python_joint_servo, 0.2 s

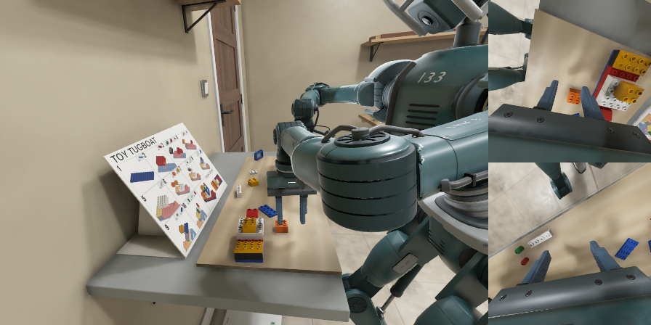R joints 85 60 -92 135 -96 87 -84, 319 -204 94, 1 0 -100, 36 93 1, 76. L joints 83 24 -93 109 -97 88 -4, 384 42 69, 0 2 -100, 100 2 0, 44. Torso joints 376. Base. Camera 437 571 401, 9 -94 -32, -99 -7 -7
right.servo_j([1.490, 1.054, -1.599, 2.360, -1.678, 1.523, -1.468])
right.gripper.move(0.076)
left.servo_j([1.455, 0.415, -1.620, 1.897, -1.702, 1.532, -0.063])
left.gripper.move(0.044)
torso.move(0.376)
base.move(0.000, 0.000, 0.000)

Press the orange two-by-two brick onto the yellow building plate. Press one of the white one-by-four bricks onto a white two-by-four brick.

right.servo_j([1.431, 1.247, -1.656, 2.440, -1.771, 1.462, -1.766])
left.servo_j([1.440, 0.300, -1.633, 1.752, -1.718, 1.506, -0.090])
torso.move(0.375)
